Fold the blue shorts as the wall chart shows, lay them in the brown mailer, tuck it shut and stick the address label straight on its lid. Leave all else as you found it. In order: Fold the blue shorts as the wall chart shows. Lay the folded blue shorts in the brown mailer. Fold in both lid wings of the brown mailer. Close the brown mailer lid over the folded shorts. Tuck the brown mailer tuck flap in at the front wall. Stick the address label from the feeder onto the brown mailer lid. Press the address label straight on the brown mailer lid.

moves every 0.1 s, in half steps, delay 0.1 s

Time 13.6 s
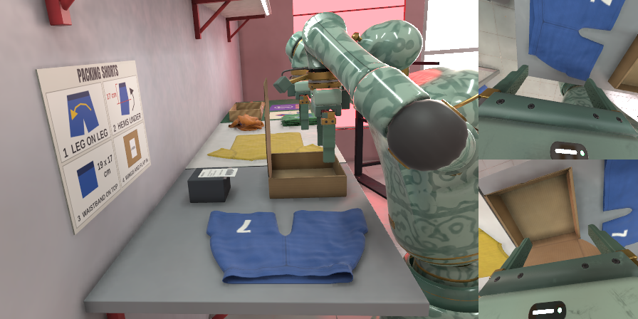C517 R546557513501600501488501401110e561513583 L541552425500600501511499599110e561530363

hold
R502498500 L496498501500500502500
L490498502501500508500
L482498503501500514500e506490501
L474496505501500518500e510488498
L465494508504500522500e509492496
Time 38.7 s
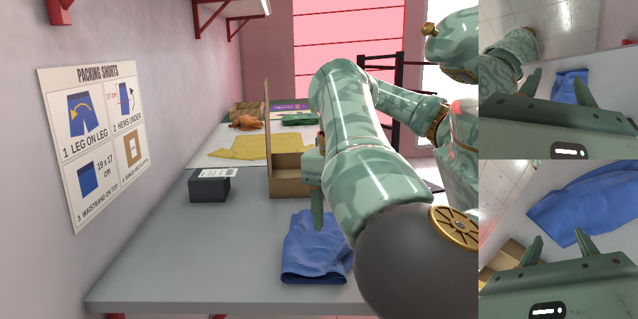C517 R553581449500600508445507417063e576526513 L536570375501600505413499549062e533538304

R478496480496472499500 L488486447496512501500
R478496480496470499500 L488486445496514501500
R478496478496470499500 L487488441496514503500
R478496478494472501500 L489490441496512503500
R478498482496476501500 L490492447496510501500
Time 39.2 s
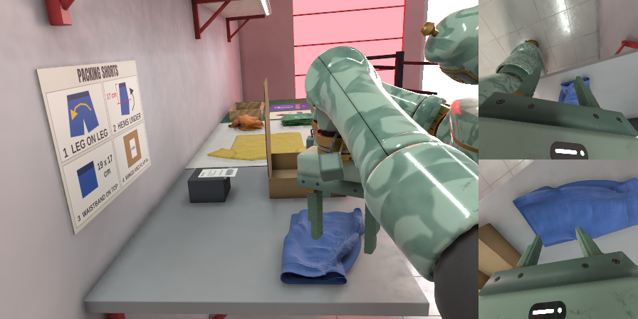C517 R547580443500600504471503404066e572525509 L533566360501600502420499560066e542535291

R483498485496480501500 L490496455496510501500
R488500488498486500500 L492498467498508500500
R492500491498490500500 L496498476498504500500
R495498495 L499498486
hold
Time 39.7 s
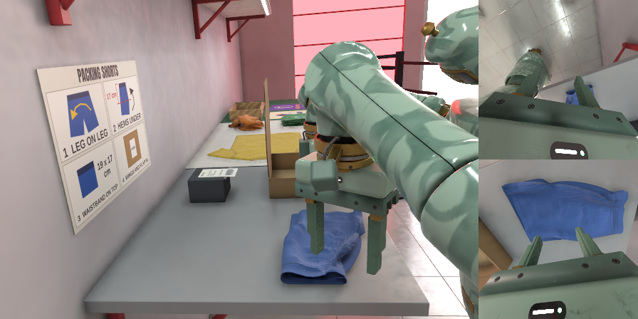C517 R542580439500600500488500401066e570526506 L530565349500600500425500566066e549535284

R502498500500500500500
R502500500
R500504500
R500524500
R500548502
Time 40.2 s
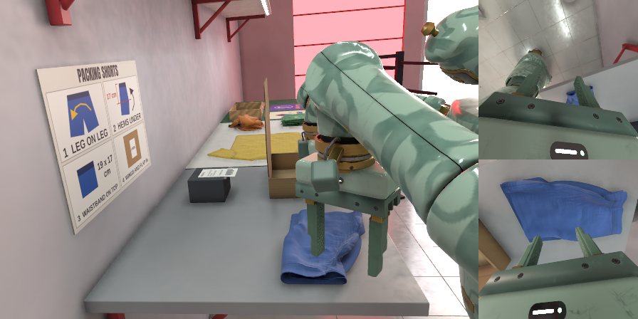C517 R542581439500600500488500401066e570526506 L530565348500600500425500566066e550535283

R498558502
R498558500
R500558500
R500556500
R500544502
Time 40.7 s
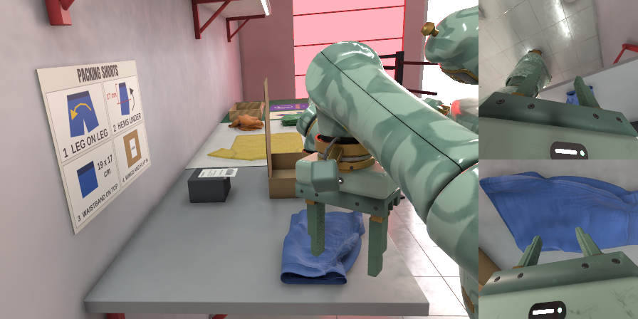C517 R541597439500600500488500401066e567534507 L530565348500600500425500566066e550535284

R500530500
R500522500
R502522500
R500516500
R500510500
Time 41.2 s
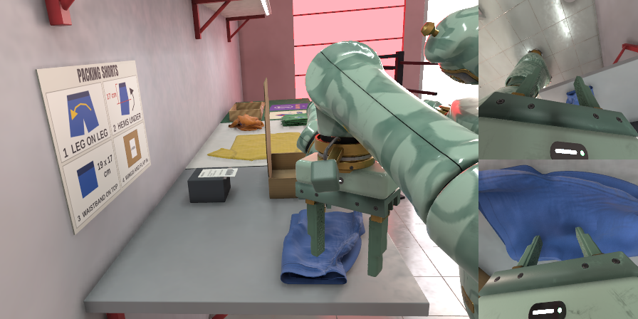C517 R541606439500600500488500401066e566539507 L530565349500600500425500566066e550535284

R502508500
R502508500
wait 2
R502502500500500500490
R502502500500500500490
R502502500500500500490
hold
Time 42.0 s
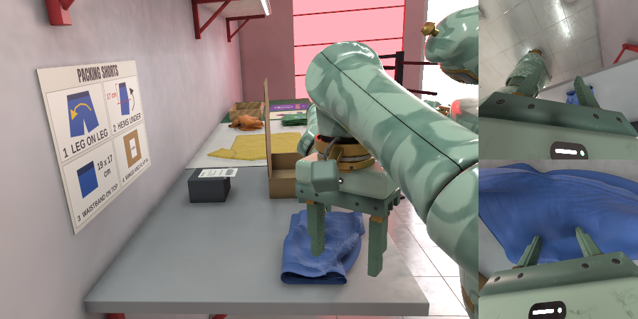C517 R541607439500600500488500401066e565540506 L530565349500600500425500566066e550535284

hold
R500502500500500500504
R500502502500500500497
hold
hold
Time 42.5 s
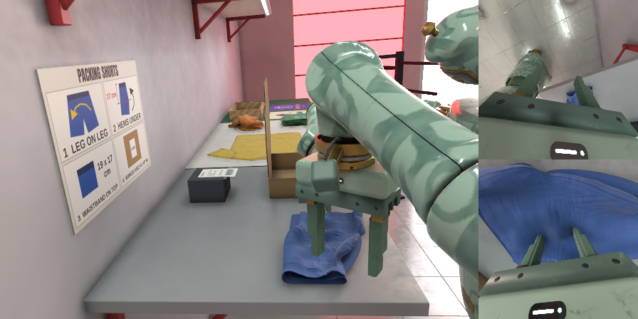C517 R541607439500600501488500401054e565540506 L530565348500600500425500566066e550535284

hold
R502502500500500500491
hold
R500502500500500500503
R500502500498500500496
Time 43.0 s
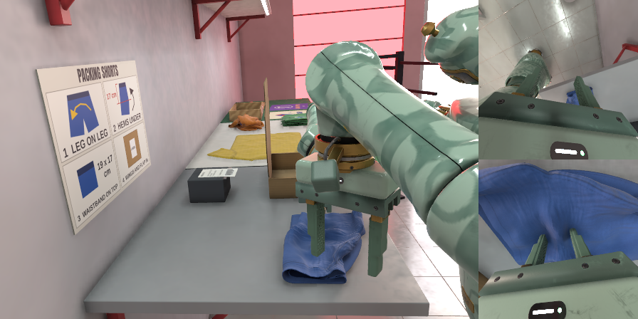C517 R541607439500600501488500401047e565540506 L530565349500600500425500566066e550535284

hold
hold
hold
R502502500500498500492
hold
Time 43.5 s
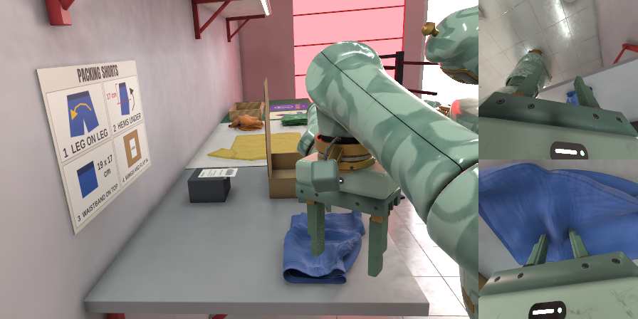C517 R541607439500600500488500401034e565541507 L530565348500600500425500566066e550535284

R500502500500500500500
R500502500500500500495
hold
R502502500500500500492
hold
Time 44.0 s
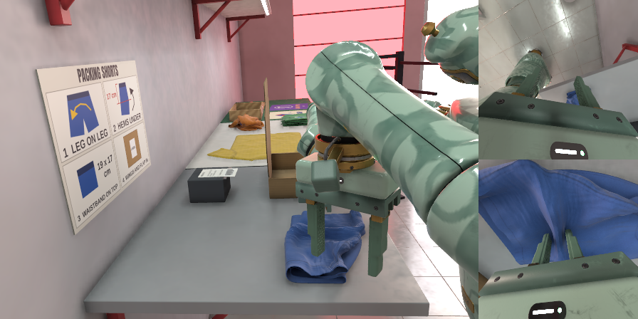C517 R541607439500600500488500401021e565541507 L530565348500600500425500566066e550535284

R500502500500500500503
R500502500500500500495
R502502500500500500490
hold
R500502502500500500503
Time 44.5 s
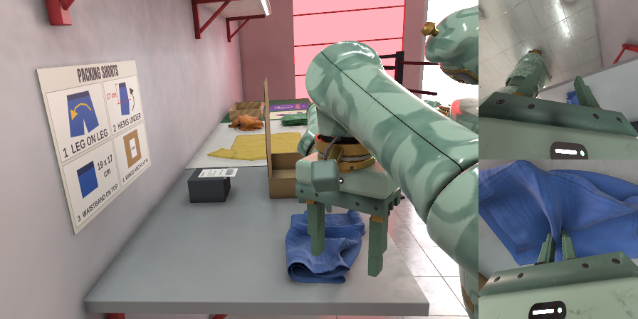C517 R541607439499600500488500401015e565541506 L530565349500600500425500566066e550535284

R500502502500500500496
hold
hold
hold
R502502500500500500494
R502502500500500500494
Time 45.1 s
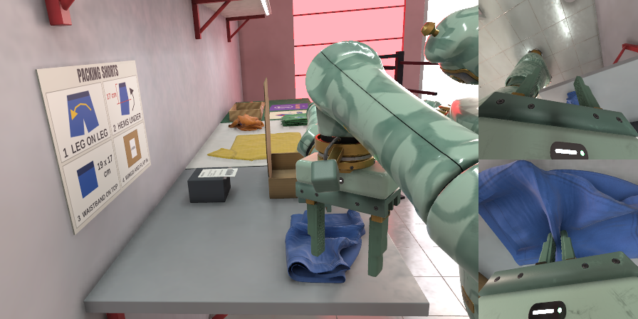C517 R541607439499600500488500401012e565540507 L530565348500600500425500566066e550535284

hold
hold
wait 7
R500502500500500500508
hold
hold
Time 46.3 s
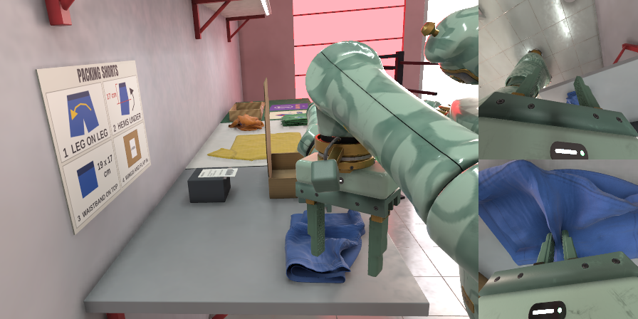C517 R541607439499600500488500401017e565540506 L530565348500600500425500566066e550535284

hold
R500502502500500500509
hold
hold
R502502500
R502502500500500500509
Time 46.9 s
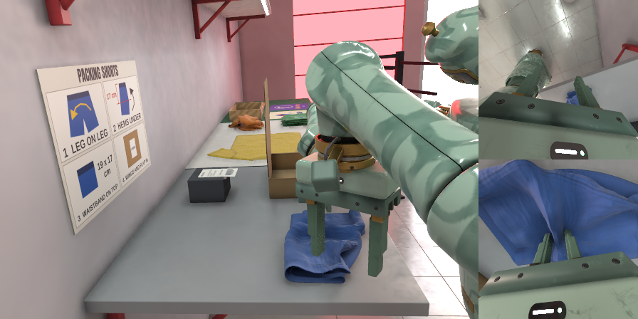C517 R541607439499600500488500401025e565540506 L530565348500600500425500566066e550535283

hold
hold
hold
R500502502500500500509
hold
hold
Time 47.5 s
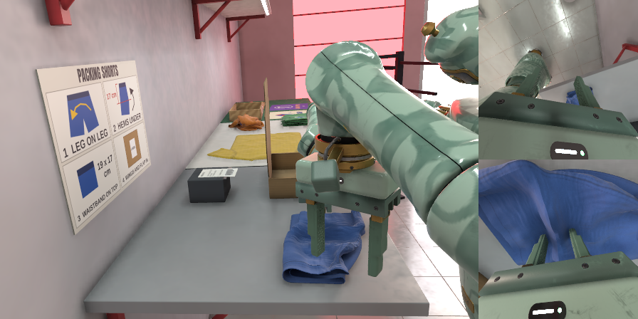C517 R541607439499600500488500401043e565540506 L530565348500600500425500566066e550535284

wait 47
R500502500500500500508
hold
hold
hold
R500502502500500500509
hold
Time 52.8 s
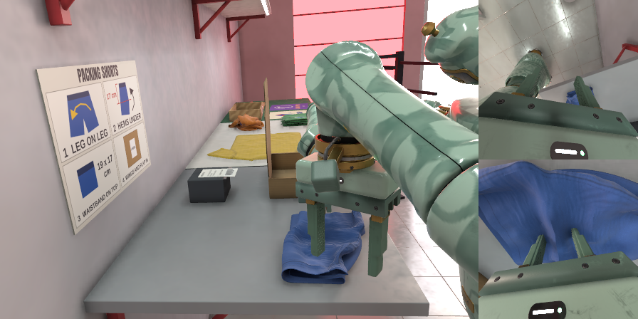C517 R541607439500600500488500401051e565540506 L530565348500600500425500566066e550535284

hold
hold
R502502500500500500509
hold
hold
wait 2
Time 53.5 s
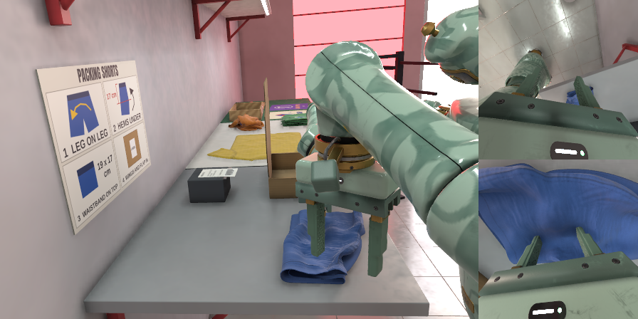C517 R541607439500600500488500401068e565540506 L530565348500600500425500566066e550535284

hold
R500490500
R500478500500500500497
R501466496
R501458494
R498456488
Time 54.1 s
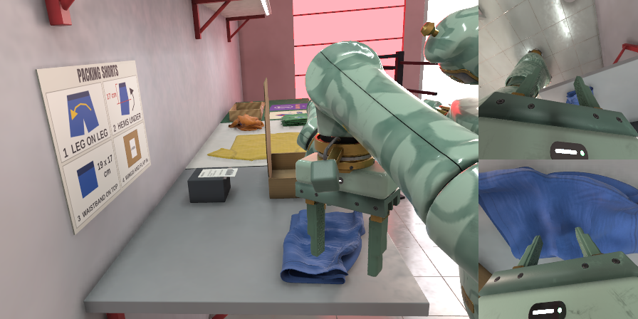C517 R541602439500600500488500401065e566538506 L530565349500600500425500566066e550535284

R496460480
R493466465502500500500
R491472451502500500497
R489478439502500500500
R488482433502500500497
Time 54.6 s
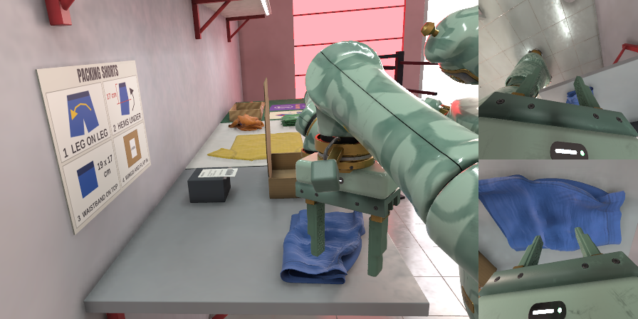C517 R539592430500600502488502401062e562532499 L530565348500600500425500566066e550535284

R487488431502500500500
R488494433502500500500e472502434
R490502437502500500500
R491508443504500499497
R491510451
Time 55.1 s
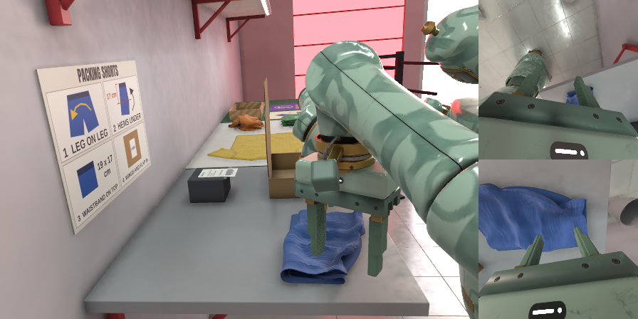C517 R536591412501600505488505401058e554530481 L530565349500600500425500566066e550535284

R492512459502498502500
R494512469
R496508478
R500504490
hold
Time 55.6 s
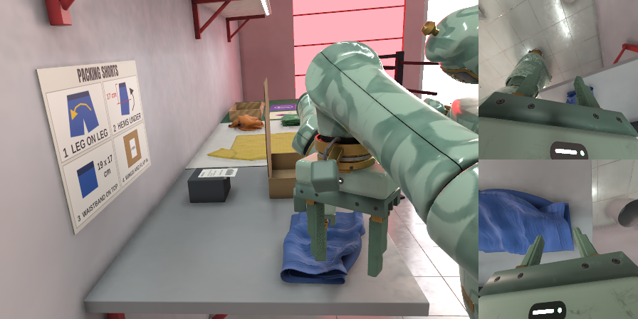C517 R534594403501600507489507401058e551532469 L530565348500600500425500566066e550535284

hold
hold
R500514500
R500528500
R500534500
R500532500
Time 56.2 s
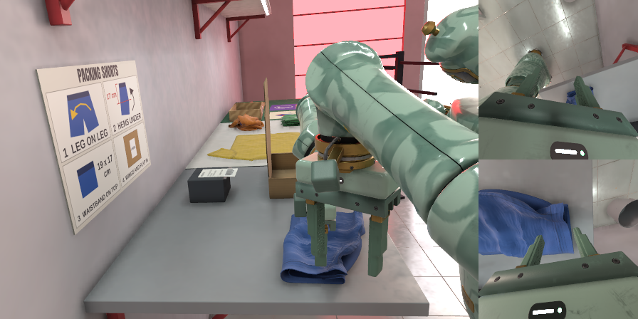C517 R534597403501600507488507401058e551534469 L530565348500600500425500566066e550535283

R502528500
R502522500
R502518500
R502518502
R500514502
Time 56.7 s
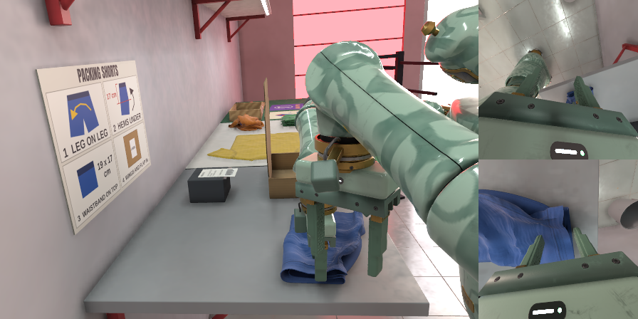C517 R534605402501600506489506401058e550538468 L530565348500600500425500566066e550535283

R500508500
R500506500
R502506500
R502504500
hold
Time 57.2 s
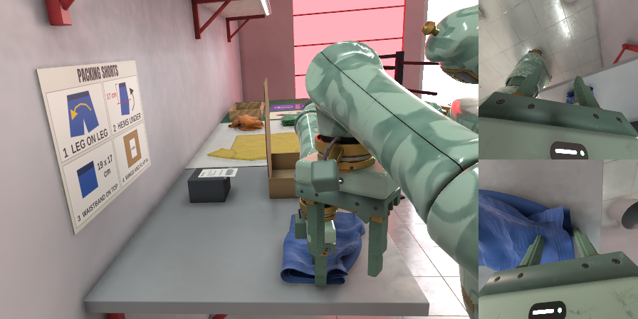C517 R534608403500600506489506401058e549540468 L530565348500600500425500566066e550535283

R500500500500500500497
R500500500500500500509
hold
hold
hold
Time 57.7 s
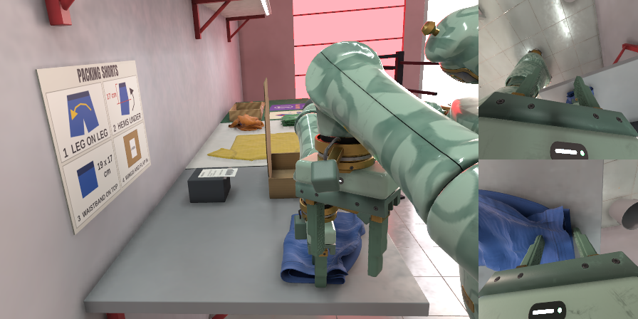C517 R534608403501600507489507401057e549540468 L530565348500600500425500566066e550535283

R502502500
R502504502500500500493
hold
R501504504502500500494
R501504506
R501504506502500500495
R501504508
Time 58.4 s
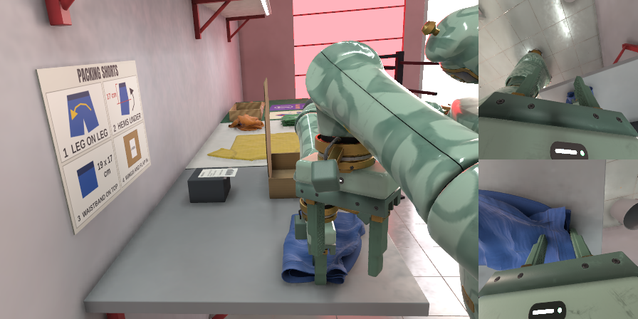C517 R534608403501600508489508401045e549539468 L530565348500600500425500566066e550535283

R501504508502500500494
R501504508
R501504506502500500495
R501504508
R501504508502500500495
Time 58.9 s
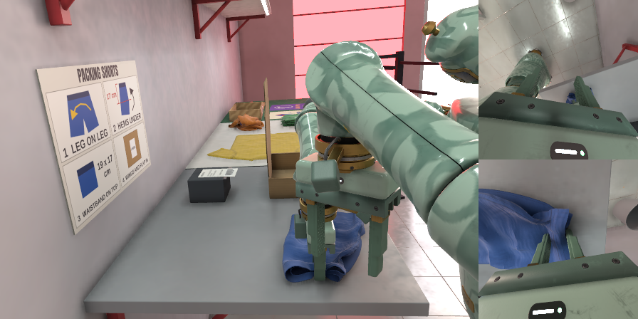C517 R534608405501600510489510401030e549539468 L530565348500600500425500566066e550535283

R501504508
R501504506502500500494
R501504508
R501504506502500500495
R501504508
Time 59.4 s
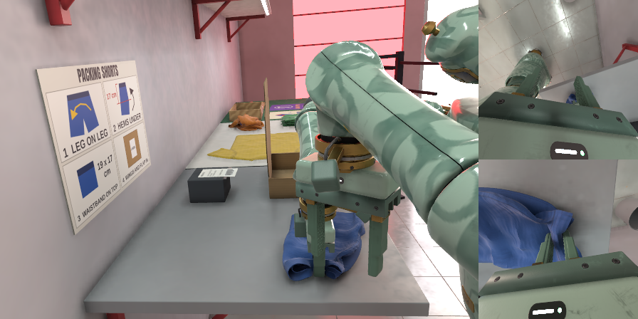C517 R534608406501599511488511401019e550538469 L530565348500600500425500566066e550535283

R501506508502500500494
R501506508
R501506506502500502494
R501506504502500500494
R501506504502500500500
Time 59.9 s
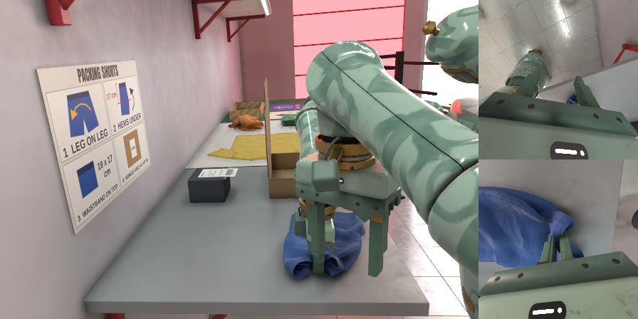C517 R534607408501599513488513402008e550538469 L530565348500600500425500566066e550535283

hold
hold
hold
R502498502
R502490502498500500500
R500478502
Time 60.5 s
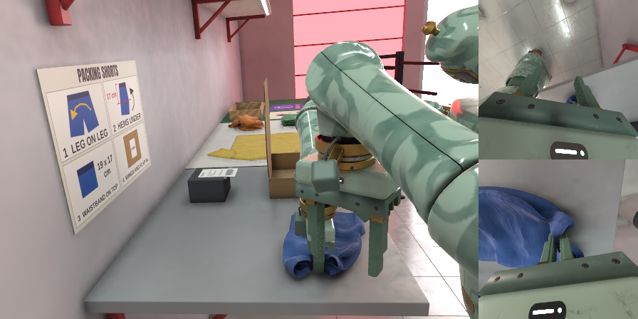C517 R534607408501599514488514402008e550537469 L530565348500600500425500566066e550535283

R500468502498500500500
R501460504496500501500e505488513
R503454506494500501500
R501452508494500501500
R501450508494500501500
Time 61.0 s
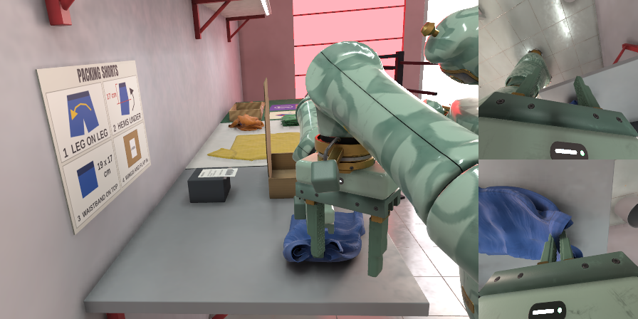C517 R534599409501599510488510401008e551534473 L530565349500600500425500566066e550535284

R504452511494500499500
R503454516494500499500
R504456520494498501500
R504456522494500501500
R504462520494500501500
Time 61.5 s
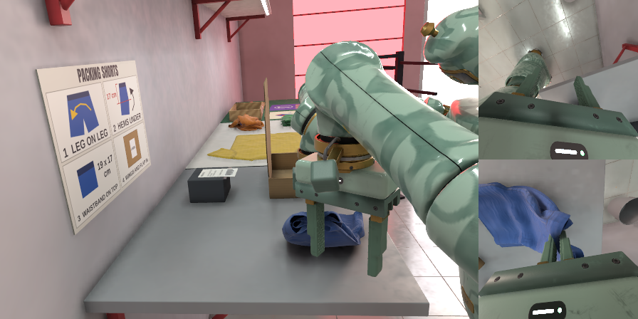C517 R535586413500600504488504401008e555527480 L530565349500600500425500566066e550535284

R503468518494500501500
R503476514
R502484510498500500500
R501490506
R502496502
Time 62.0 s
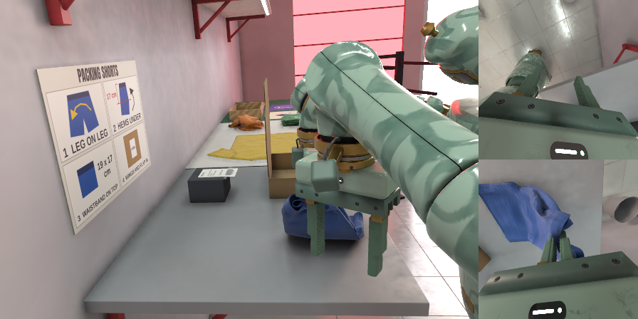C517 R535578417500600500488500401008e558524486 L530565349500600500425500566066e550535283

hold
hold
hold
R501486508500502500500
R501472516500504500500
R500458524500506500500
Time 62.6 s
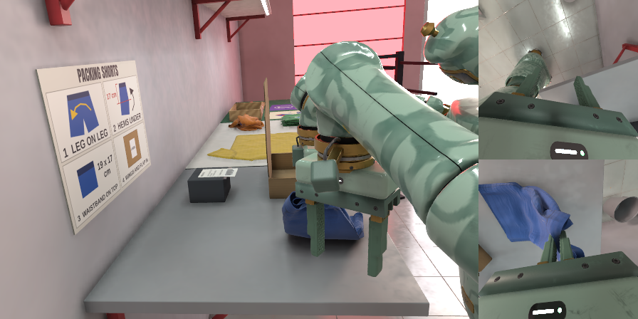C517 R535577418500600500488500401008e559523486 L530565348500600500425500566066e550535284

R500448531500506500500
R497436537500508500500
R497428539500510500500
R495432538500512500500
R494442532500512500500
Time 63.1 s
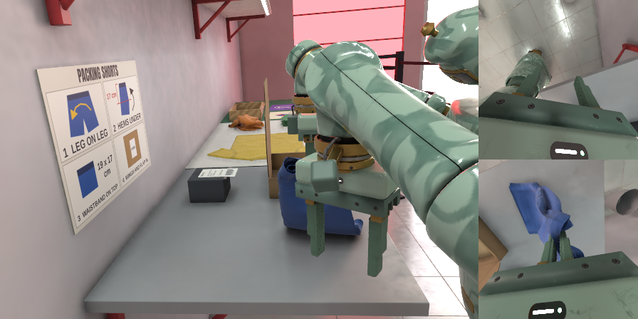C517 R535562427500600500481500402008e566515492 L530565349500600500425500566066e550535284

R492452524500516500500
R491462516500522500500
R488468512500526500500
R488470510500528500500
R485472509500528500500
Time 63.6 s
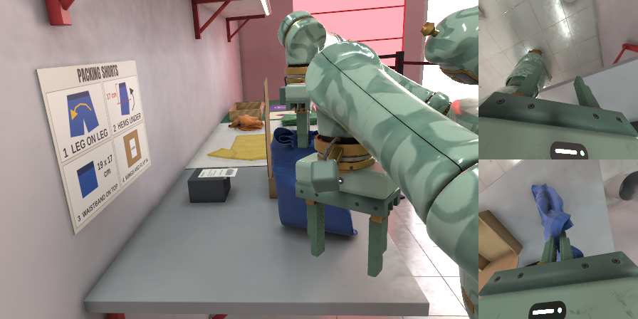C517 R532549433500600499464499407008e570509492 L530565348500600500425500566066e550535284

R483472509500530500500
R483476507500530500500
R483478507500530500500
R483482507500530500500
R483486507500530500500
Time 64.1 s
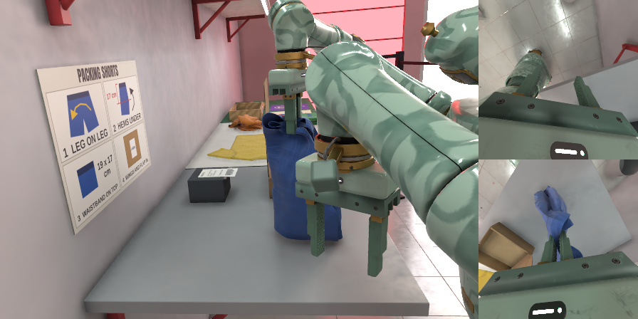C517 R527543435500600499439500421008e571506490 L530565349500600500425500566066e550535284

R483488505500528502500
R483492505500528502500
R483496505500530500500
R483498505500530500500
R482498503500530500500
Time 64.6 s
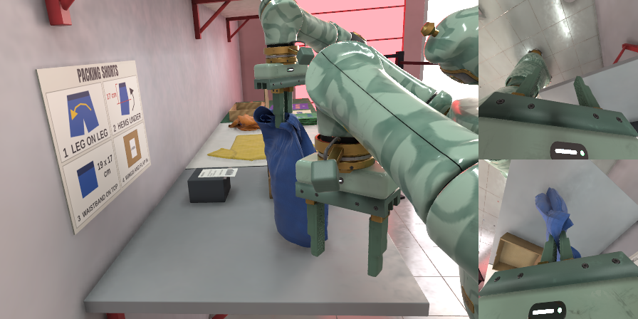C517 R522540437500600500420500441008e571505487 L530565349500600500425500566066e550535284

R482498503500530500500
R481498506500530500500
R481500506500528500500
R480500504500528502500
R480498504500530502500
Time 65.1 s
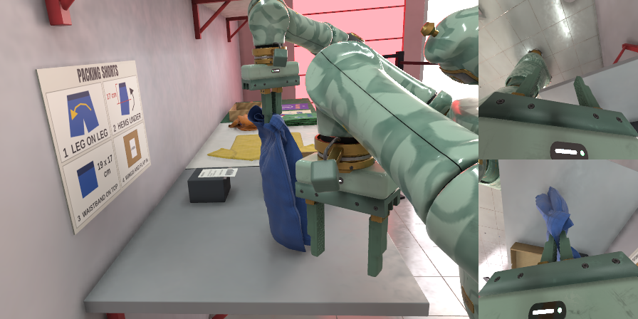C517 R517540438500600500406500465007e569506484 L530565349500600500425500566066e550535284

R480496504500530500500
R480498504500530500500
R480498504500530500500
R480498504498528500500
R482498503498524502500
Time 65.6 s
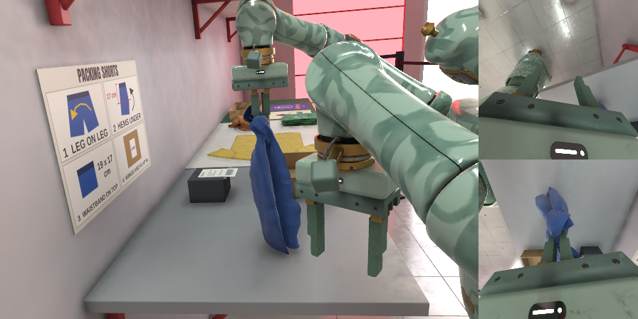C517 R511540439500600500400500493007e566506480 L530565349500600500425500566066e550535284

R486498503500520502500
R490498502500516500500
R494498501500512500500
R498500500
hold
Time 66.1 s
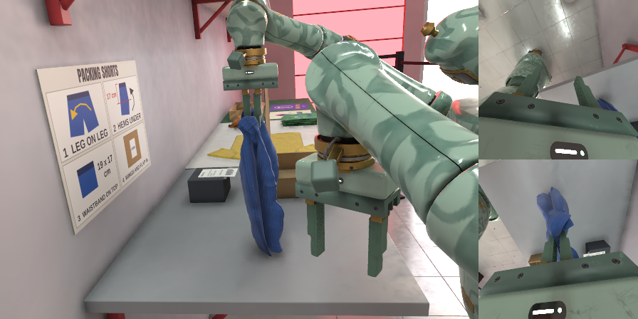C517 R507540439500600500401500511007e565507477 L530565348500600500425500566066e550535284

hold
hold
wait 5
R506502501
R512506500
R520512498
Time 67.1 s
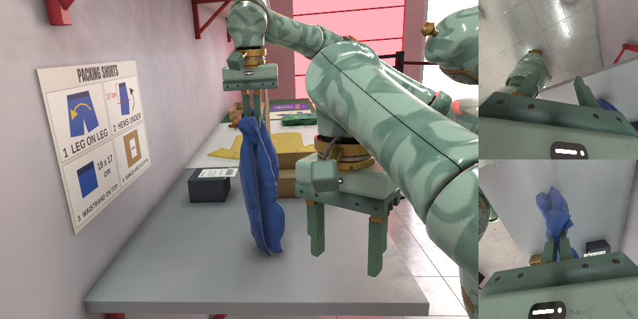C517 R507541439500600500401500511007e565507478 L530565348500600500425500566066e550535284

R526516495
R532518496e500516533
R538522495e500518535
R540524495
R542522494
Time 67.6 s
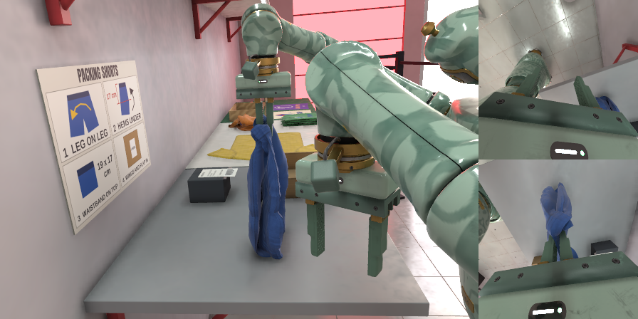C517 R514546439499600500401499511007e566510486 L530565349500600500425500566066e550535283

R542522496500502498500
R542522496
R542522494
R542522494
R540522495
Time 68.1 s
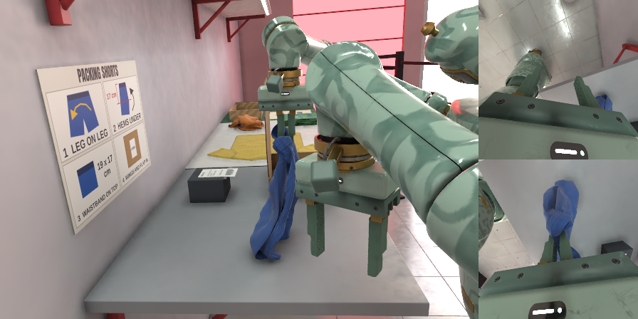C517 R525553437500600500401500512007e568514494 L530565349500600500425500566066e550535283

R540524495
R540526495
R538526495
R538526495
R538528497
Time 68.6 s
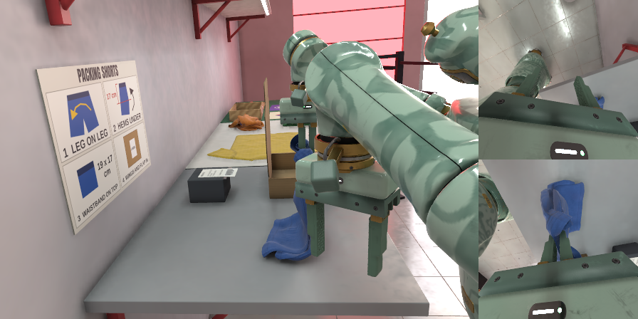C517 R536560436500600500401500512007e568519499 L530565349500600500425500566066e550535283

R536530495
R534530496
R534530496
R534532496
R532534496
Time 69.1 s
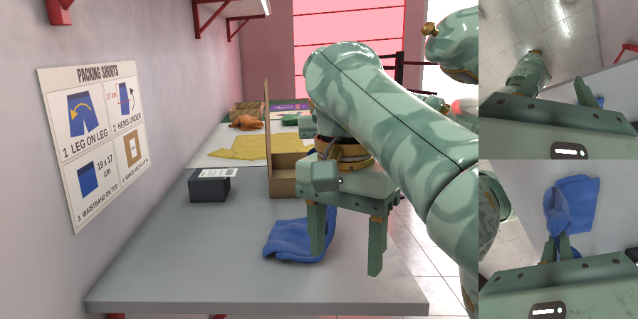C517 R545568435500600500401500512007e568524503 L530565349500600500425500566066e550535283

R528534497
R526530497
R522526498
R516520497
R510512498
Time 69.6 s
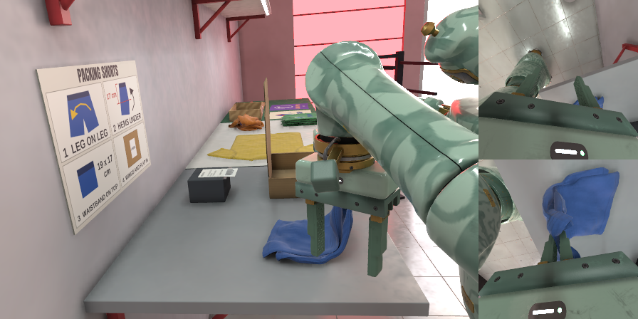C517 R553577434500600500401500512007e567530505 L530565349500600500425500566066e550535283

R506506499
hold
hold
hold
R496498503
R489498506500502500500
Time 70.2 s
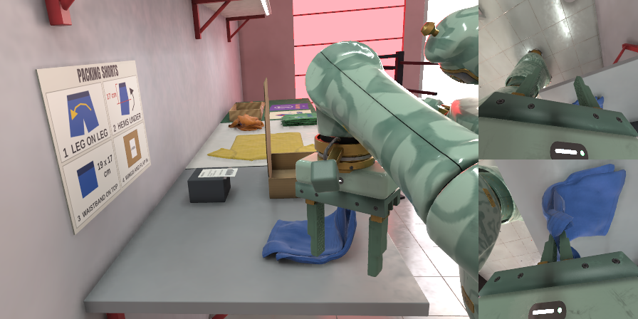C517 R554579434500600500401500512007e567531505 L530565349500600500425500566066e550535284

R484500511500504500500
R478500514500506500500
R472500515500506500500
R469502518500508502500
R467504518500508502500
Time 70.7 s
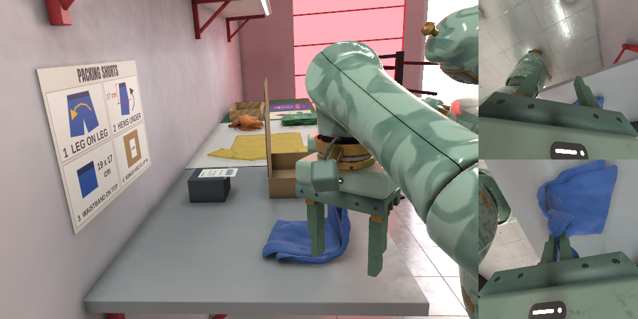C517 R548579437500600500401500515007e568531506 L530565349500600500425500566066e550535284

R467504518500508500500
R467506518500506500500
R468510516500506500500
R468514516500506502500
R468518516500506502500
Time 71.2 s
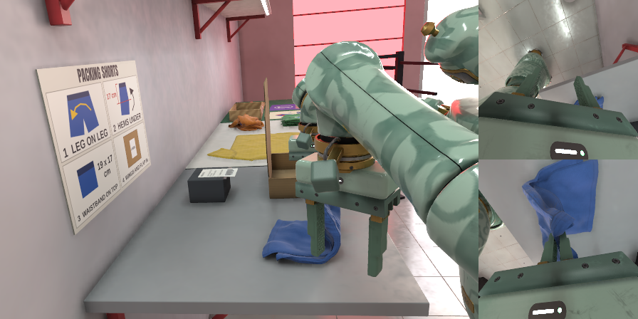C517 R539581442500600500402500522007e568532508 L530565349500600500425500566066e550535283

R470520516500506500500
R472522513500504500500
R474524513500504502500
R474526511500504502500
R476526511500504500500
